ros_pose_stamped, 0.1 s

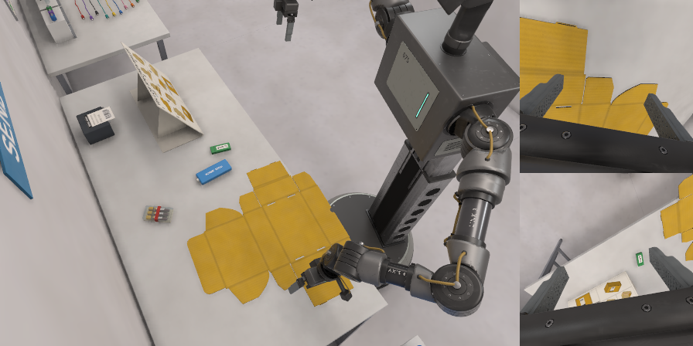R 377 -465 411, 11 12 -99, 2 99 12, 110. L 532 376 105, 35 -5 -93, 93 15 34, 110. Base. Camera 765 678 1289, -14 -53 -84, -97 25 0
right_pose: {position: {x: 0.3771, y: -0.4646, z: 0.4105}, orientation: {x: 0.014, y: 0.997, z: 0.059, w: 0.057}}
right_gripper: {position: 0.1100}
left_pose: {position: {x: 0.5319, y: 0.3762, z: 0.1048}, orientation: {x: 0.645, y: 0.743, z: 0.098, w: 0.152}}
left_gripper: {position: 0.1100}
base: {forward: 0.0000, left: 0.0000, turn_left: 0.000}

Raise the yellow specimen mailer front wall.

right_pose: {position: {x: 0.3882, y: -0.4892, z: 0.3817}, orientation: {x: 0.016, y: 0.989, z: 0.106, w: 0.106}}
left_pose: {position: {x: 0.5321, y: 0.3761, z: 0.1049}, orientation: {x: 0.645, y: 0.743, z: 0.098, w: 0.152}}
